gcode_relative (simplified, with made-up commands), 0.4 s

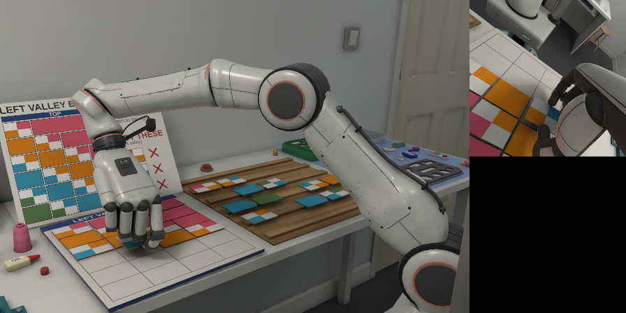R 539 287 30, 9 0 -100, -100 1 -9, 26, tips 23 33 155, 24 97 157, 9 63 91, -14 60 82, -30 58 74. Base. Camera -243 666 479, 75 -60 -30, -62 -78 2

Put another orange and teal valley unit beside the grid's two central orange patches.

G91 G1 X0.7 Y-0.9 Z-6.5 A0.2 B0.0 C0.5 S11.3
